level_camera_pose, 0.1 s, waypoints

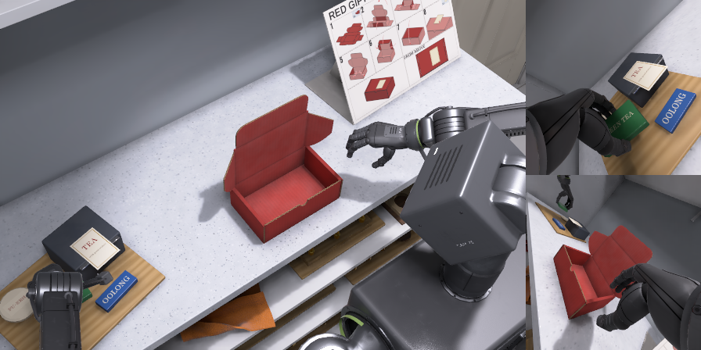R 225 1029 845, -36 93 9, -90 -37 24, 48, tips 12 9 105, 17 70 106, 4 70 105, -11 71 102, -23 72 92. L -368 1063 533, -1 100 0, 61 0 -79, 46, tips 13 -8 105, 18 -66 105, 3 -66 105, -11 -66 102, -23 -63 92. Base. Camera 2021, 1 79 61, 100 -1 0
R556757461464593509410463524048t500500500i500500500m500500500r500500500l500500500 L408766383499600500561500421046t500500500i500500500m500500500r500500500l500500500 B500500500

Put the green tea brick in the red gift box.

R556757461464593509410463524049t500501499i500501500m500499501r500499500 L426766393500600500535500406032t500487499i500507499m500504499r500502501l499500500 B500499500
